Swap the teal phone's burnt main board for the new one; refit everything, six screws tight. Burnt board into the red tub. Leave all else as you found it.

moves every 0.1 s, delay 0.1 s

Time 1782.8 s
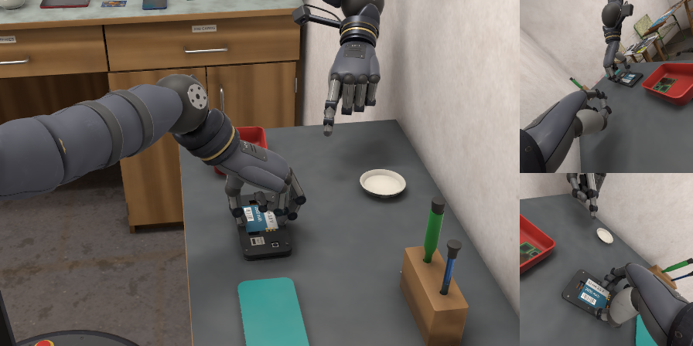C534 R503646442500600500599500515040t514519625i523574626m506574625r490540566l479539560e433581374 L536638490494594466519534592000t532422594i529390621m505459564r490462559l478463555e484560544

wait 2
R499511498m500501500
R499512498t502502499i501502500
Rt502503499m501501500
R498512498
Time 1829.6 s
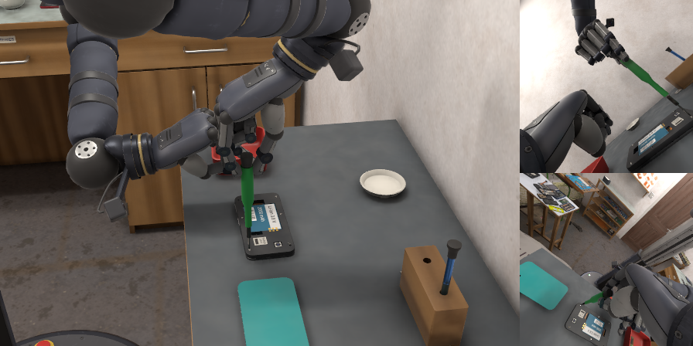C534 R499616428498600500402498482001t516537624i516562625m507545563r490543556l478542551e475542383 L499632456585549519449586506000t521456581i517452624m506456574r490460566l477462560e434597521

hold
hold
R500498501
R500497501
hold
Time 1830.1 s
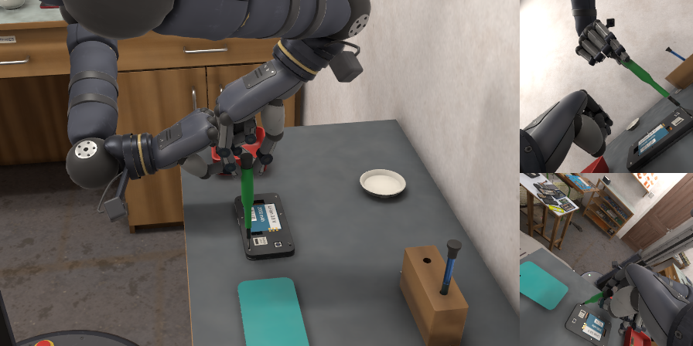C534 R499616428498600500402498482001t516537624i516562625m507545563r490543556l478542551e475542383 L499632456585549519449586506000t521456581i517452624m506456574r490460566l477462560e434597521

R500500500
R500501500
R500502500
R500502500
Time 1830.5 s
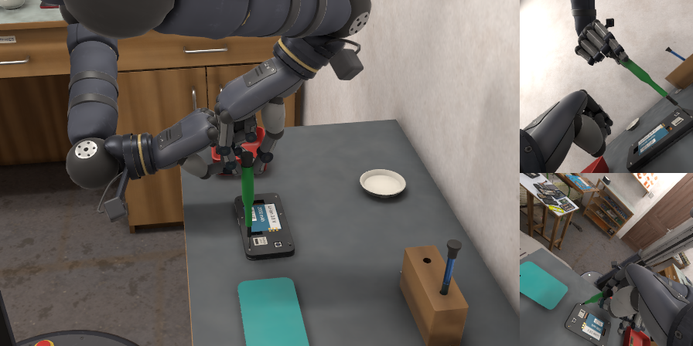C534 R499616428498600500402498482001t516537624i516562625m507545563r490543556l478542551e475542383 L499632456585549519449586506000t521456581i517452624m506456574r490460566l477462560e434597521

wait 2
R500501500
R500502500
hold
R500502500500501500500
R500502500500506500500
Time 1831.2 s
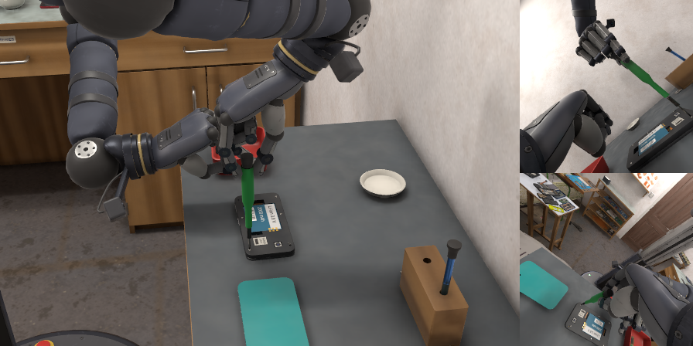C534 R499617428498600500402498482001t516537624i516562625m507545563r490543556l478542551e475543383 L499632456585549519449586506000t521456581i517452624m506456574r490460566l477462560e434597521

R501502500500513500500
R501502499500522500500
R501502498500528500500e491502485
R500502498500531500500
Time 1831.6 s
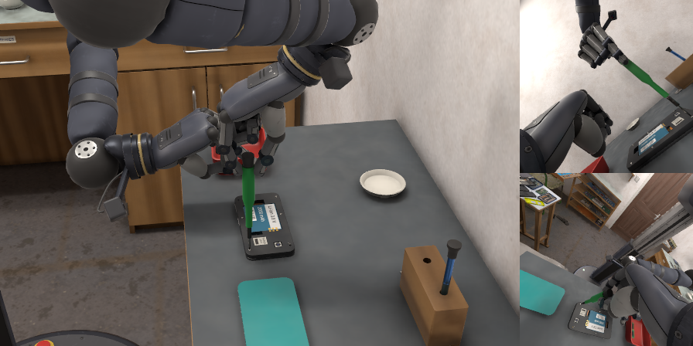C534 R500617428498600500401498511001t516537624i516562625m507545563r490543556l478542551e472544379 L499632456585549519449586506000t521456581i517452624m506456574r490460566l477462560e434597521

R500502498500531500500
R500502498501531500500
R500502499501530500500e484501478
R500502499500525500500
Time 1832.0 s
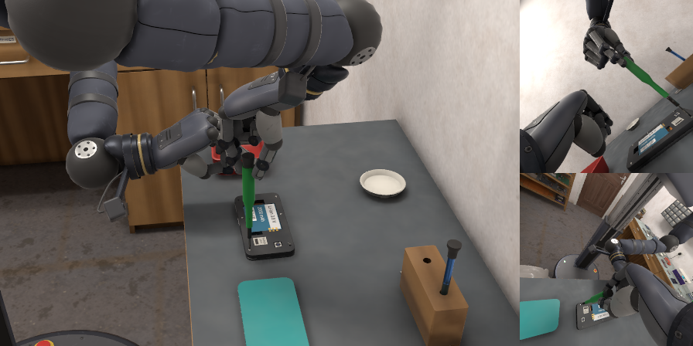C534 R500617428499600502413498548001t516537624i516562625m507545563r490543556l478542551e468545373 L499632456585549519449586506000t521456581i517452624m506456574r490460566l477462560e434597521

R500502499500519500500
R500502499500511500500t501518494i503481493
hold
hold
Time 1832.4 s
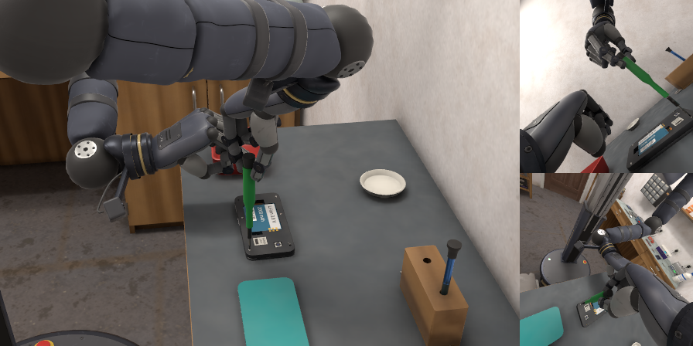C534 R500617427499600502426498567001t515537624i515561625m507545563r490543556l478542551e463545367 L499632456585549519449586506000t521456581i517452624m506456574r490460566l477462560e434597521

hold
R499502499500506500500
R499502499500514500500
R499503498500522500500
